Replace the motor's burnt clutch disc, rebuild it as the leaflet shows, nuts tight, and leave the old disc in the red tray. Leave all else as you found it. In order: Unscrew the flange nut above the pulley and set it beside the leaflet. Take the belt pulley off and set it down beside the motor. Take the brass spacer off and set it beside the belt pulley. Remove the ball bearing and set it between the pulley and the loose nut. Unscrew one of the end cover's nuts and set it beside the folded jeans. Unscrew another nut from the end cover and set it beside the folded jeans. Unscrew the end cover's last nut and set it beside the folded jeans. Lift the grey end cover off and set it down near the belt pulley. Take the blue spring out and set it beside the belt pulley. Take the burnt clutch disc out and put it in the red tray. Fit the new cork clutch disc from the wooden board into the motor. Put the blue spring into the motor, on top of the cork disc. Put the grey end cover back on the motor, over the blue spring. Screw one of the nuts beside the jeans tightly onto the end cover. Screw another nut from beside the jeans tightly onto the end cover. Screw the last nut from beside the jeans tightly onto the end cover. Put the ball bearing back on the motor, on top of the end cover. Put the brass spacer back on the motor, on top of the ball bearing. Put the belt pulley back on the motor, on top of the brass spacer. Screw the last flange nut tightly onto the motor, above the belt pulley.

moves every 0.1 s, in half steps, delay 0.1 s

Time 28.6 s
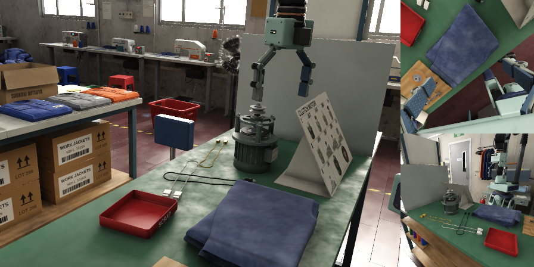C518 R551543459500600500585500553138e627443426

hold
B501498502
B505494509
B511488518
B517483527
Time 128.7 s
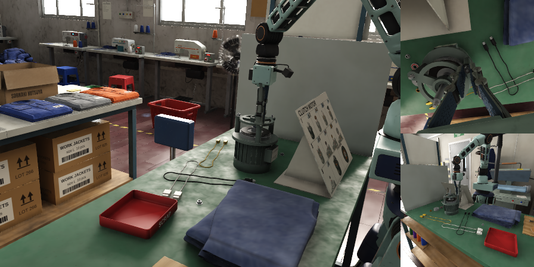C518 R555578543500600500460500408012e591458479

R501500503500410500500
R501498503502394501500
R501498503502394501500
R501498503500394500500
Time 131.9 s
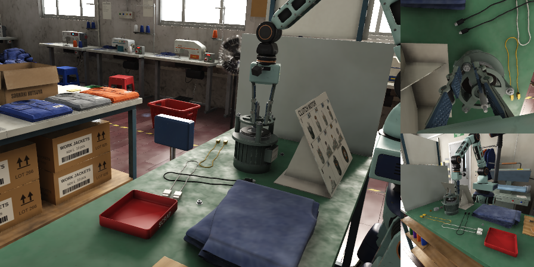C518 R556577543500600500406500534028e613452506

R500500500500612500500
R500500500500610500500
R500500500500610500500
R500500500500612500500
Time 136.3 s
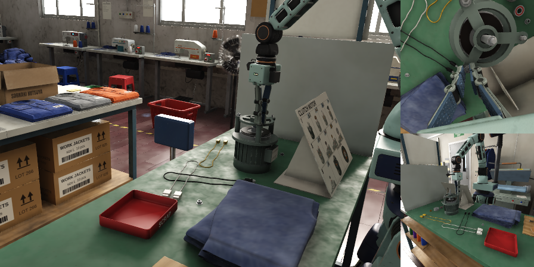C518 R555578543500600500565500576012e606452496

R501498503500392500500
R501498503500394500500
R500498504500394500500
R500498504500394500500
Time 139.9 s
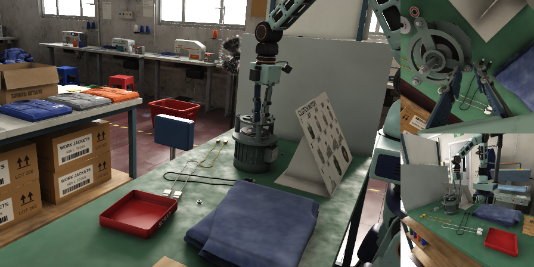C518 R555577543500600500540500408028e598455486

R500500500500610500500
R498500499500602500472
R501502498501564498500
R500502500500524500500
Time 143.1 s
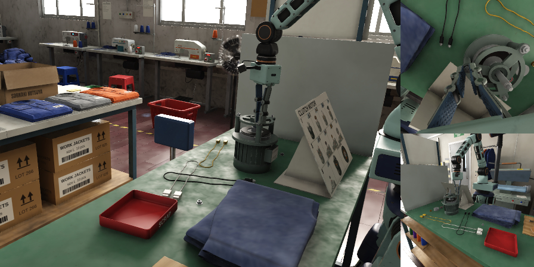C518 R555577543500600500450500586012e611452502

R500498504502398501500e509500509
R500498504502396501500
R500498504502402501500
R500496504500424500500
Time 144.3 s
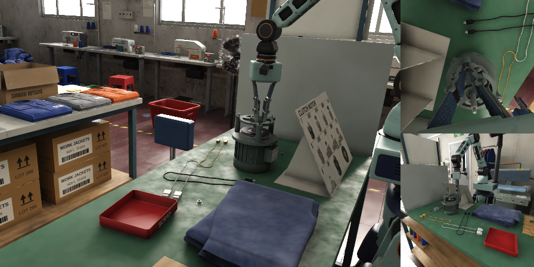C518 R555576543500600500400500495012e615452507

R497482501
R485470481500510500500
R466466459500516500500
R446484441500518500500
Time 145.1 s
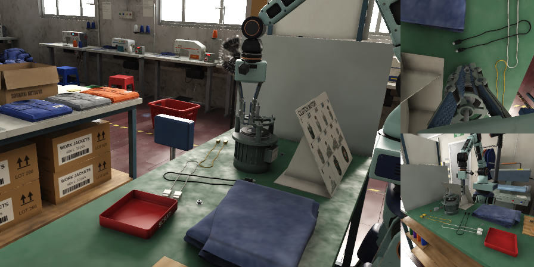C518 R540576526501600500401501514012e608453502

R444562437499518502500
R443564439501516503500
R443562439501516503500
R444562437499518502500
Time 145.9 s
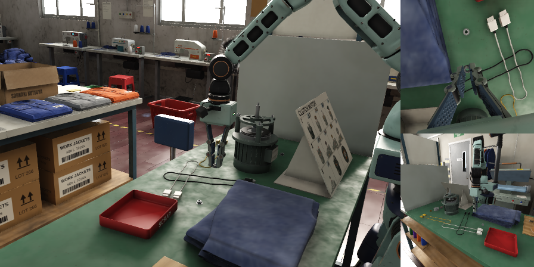C518 R515604500501600500408501540012e580471496

R478588476499518502500
R491578491499514502500
R498558499499510502500e476534491
R500536500e486520491
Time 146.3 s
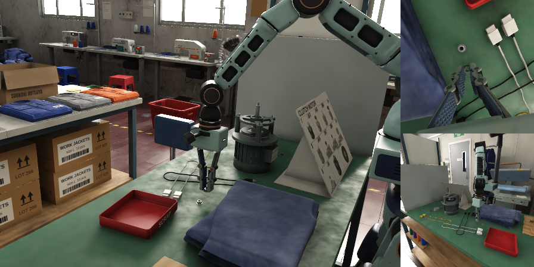C518 R511621495501600500413501550012e570483492

R500522500e492514498
R500510500e496506500
Re498502499
hold
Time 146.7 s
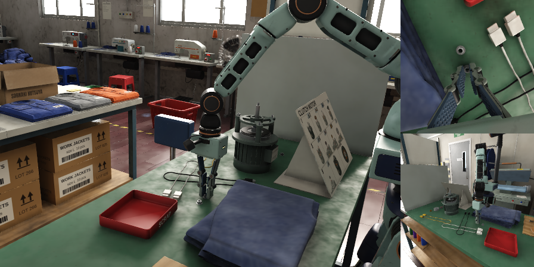C518 R511625495500600500414500551012e567487491

hold
R500502500500500500511
hold
hold
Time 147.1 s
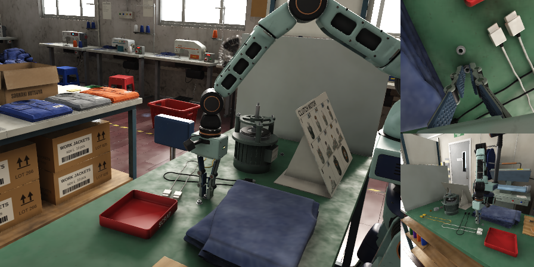C518 R511625495500600500414500551017e567487491

hold
R500496500500502500500
R500482500500508500500
R502466501500518500500
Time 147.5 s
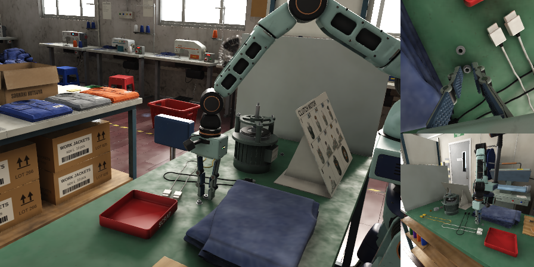C518 R511624495500600500415500552023e567487491

R500458500500528500500
R500456500500536500500
R500458500500538500500
R503460504501538498500
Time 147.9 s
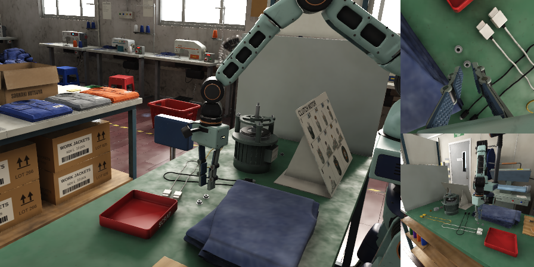C518 R511615495500600500429500570023e570481489

R504462506501538498500
R503464512500538500500
R508470520500538500500
R509472527500540500500
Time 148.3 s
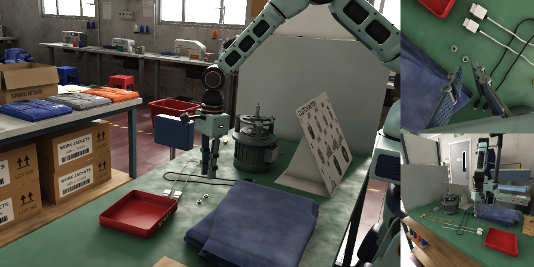C518 R512607497500600500451500587023e574476486

R511474528498538499500
R512474530500538500500
R512476530500538500500
R511476532500538500500
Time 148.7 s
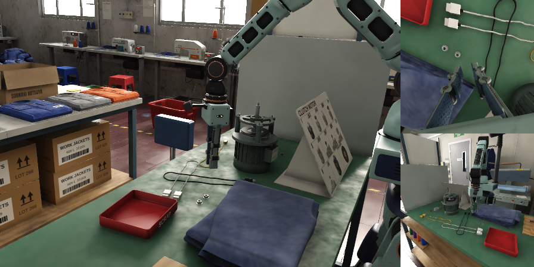C518 R515602503500600500479500598023e577472486

R511476532500538500500
R513476533501538498500
R512476530501538498500
R511474532500538500500
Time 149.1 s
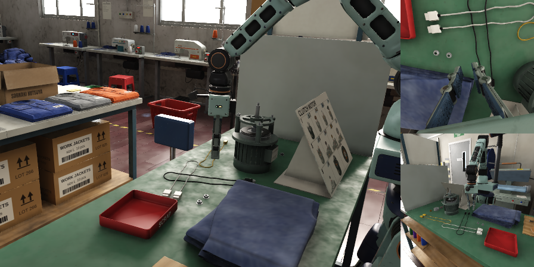C518 R517596510500600500508500600023e580469486

R512476530500538500500
R511476532500538500500
R511474532500538500500
R511474532500540500500
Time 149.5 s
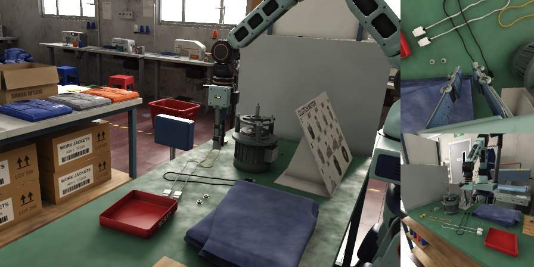C518 R519591517500600500536500593023e582467487

R512476530498538499500
R511476532500538500500
R513476533501538498500
R514476531501538498500
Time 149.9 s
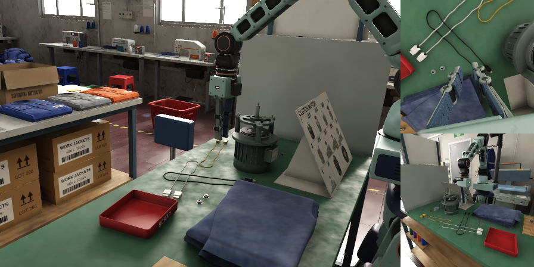C518 R522585524500600500562500579023e585465487

R512476530500538500500
R509476531500538500500
R511474532500538500500
R511476532500538500500
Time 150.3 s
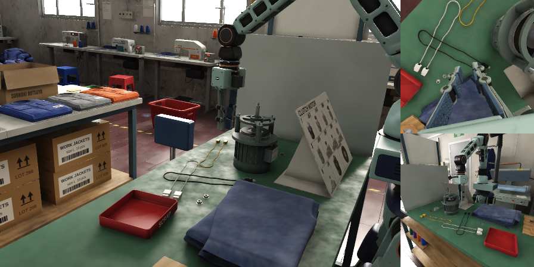C518 R525580531500600500582500558023e586463487

R513476533500538500500
R513480533500538500500
R513482533500538500500
R512482535501538498500
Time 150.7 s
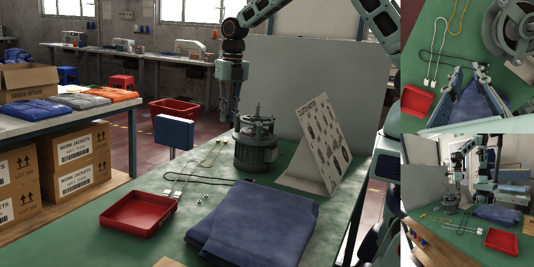C518 R528575538499600500595501532023e587462488

R512482535501538498500
R512486535500538500500e495504502
R514488536500540500500e495506502
R514488536500538500500e495506506
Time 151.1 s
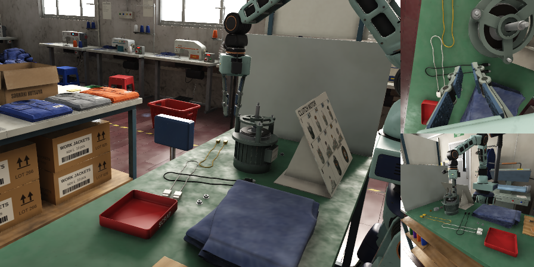C518 R530572545500600500600500504023e587463489

R513490537500538500500
R513492537500538500500
R515494538500538500500
R515494538500538500500
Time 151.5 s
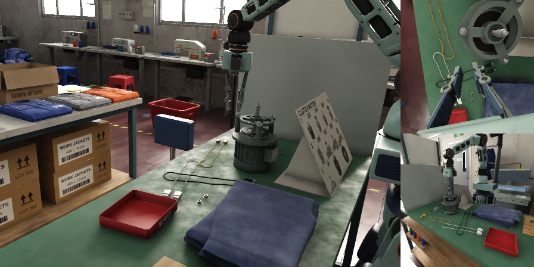C518 R533569553500600500597500474023e586464491

R515494538500538500500
R513494537500538500500
R514496540501538498500
R514498540500540500500
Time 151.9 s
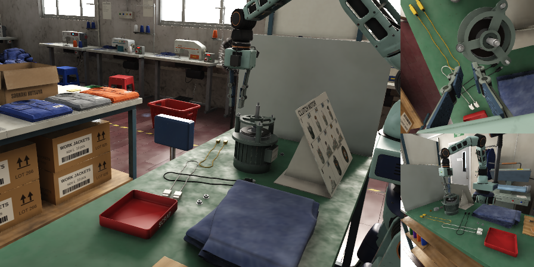C518 R537568562500600500585500448023e585466494

R514500536500538500500
R512506530500538500500
R508514524502538501500
R507522517502536501500
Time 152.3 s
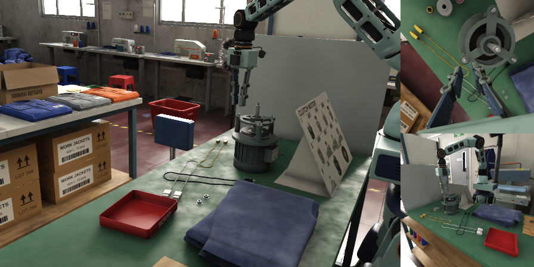C518 R539569569500600500566500425023e583469498

R503524508500530500500
R500520504501524498500
R499512502
R501504498500504500500
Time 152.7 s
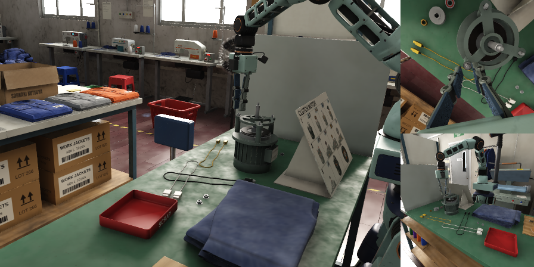C518 R540573571500600500549500413023e580472498

R501500498
hold
R500502500
R500510500
R501520498
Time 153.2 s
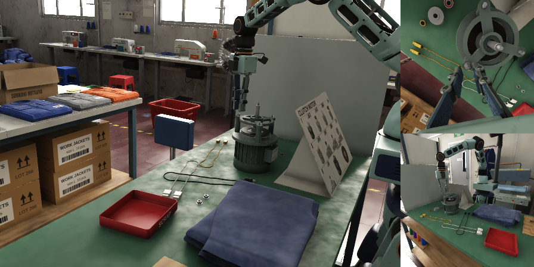C518 R540574571500600500549500413023e580472498

R501520498
R500516500
hold
hold
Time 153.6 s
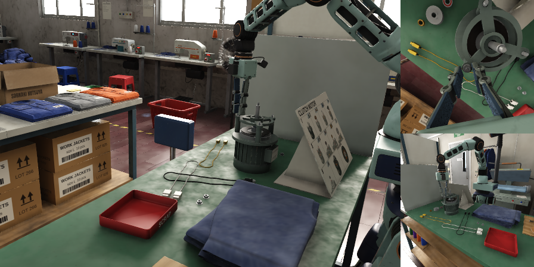C518 R540577571500600500549500413023e579474499

R500500500502500501491
hold
hold
hold
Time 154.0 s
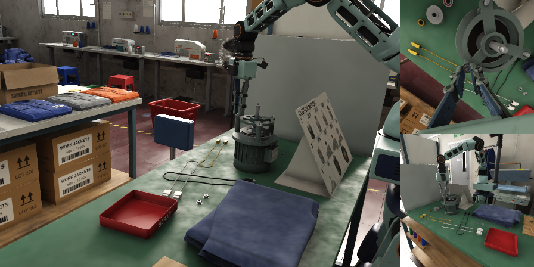C518 R540578571500600501549501413014e579473498

hold
R500506500
R500512500500500500486
hold
hold
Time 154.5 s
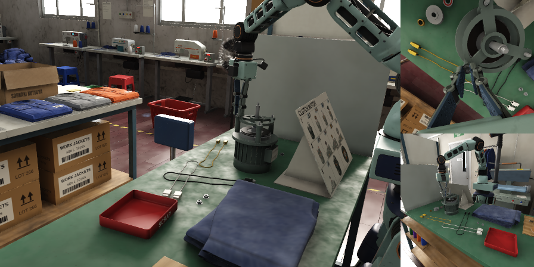C518 R540579571500600501549501413014e579474499

hold
hold
hold
hold
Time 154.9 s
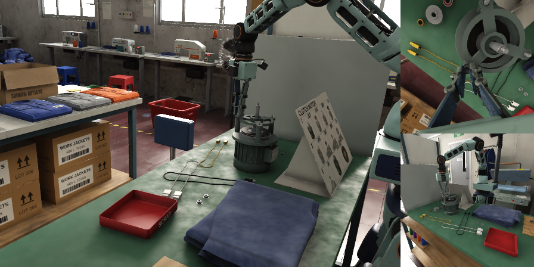C518 R540579571500600501549501413012e579474499

hold
R500506500500484500500
R500506500500468500500
R500504500500460500500
R500504500500460500500
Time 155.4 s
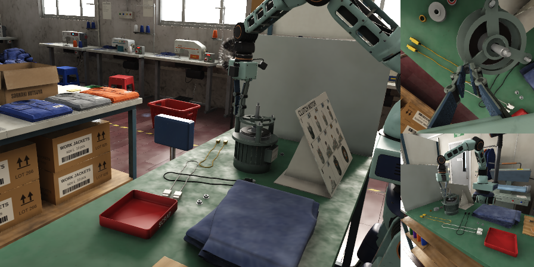C518 R540579571500600501558501419012e579473499

R500502500500460500500
R500498500500456500500e504498506
R500498500500434500500
R500498500500412500500
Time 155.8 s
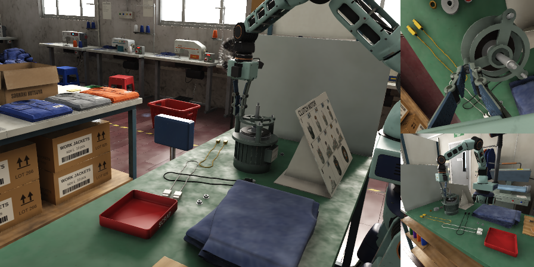C518 R540579571500600500580500440012e581472501

R500498500500402500500
R499498502500398500500
R499498502500400500500
R499498502500398500500
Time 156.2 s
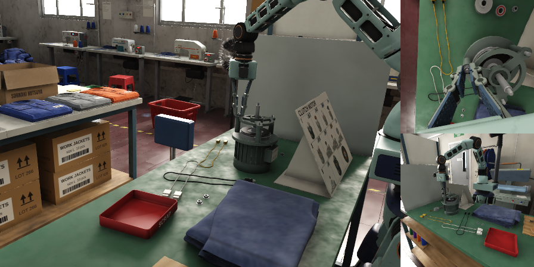C518 R540579571500600500600500506012e585470505

R499498502500398500500
R499496502500398500500
R499496502500398500500
R499496502500400500500
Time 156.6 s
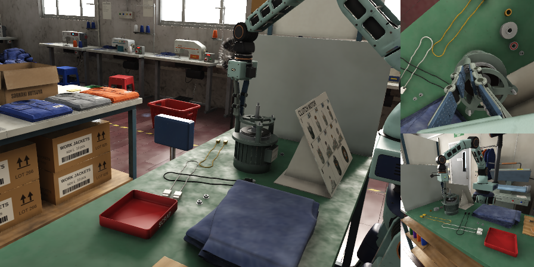C518 R540579570500600500568500573012e590468509

R499496502500400500500
R499496502500398500500
R499496502500398500500e515496514
R501496503500400500500
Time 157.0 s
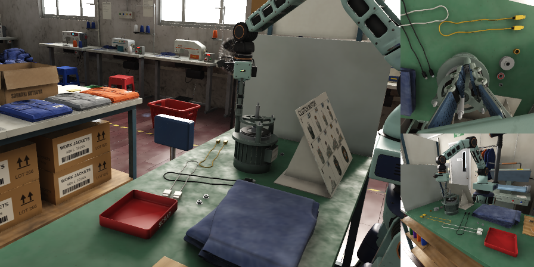C518 R540579570500600500498500600012e594467514

R501496503500398500500
R501496503500398500500
R501496503500400500500
R501496503500400500500
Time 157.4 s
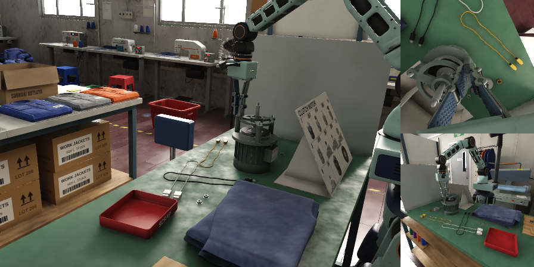C518 R540579570500600500430500572012e597467518

R501496503500400500500
R501496503500408500500
R501494503500442500500
R500494504499484502516
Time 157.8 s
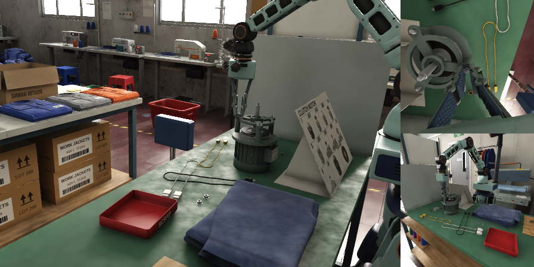C518 R540579570500600500400500507012e601467522

R501494503501522503500
R499494502502552501500
R499502497498582499500
R498502499498602499500
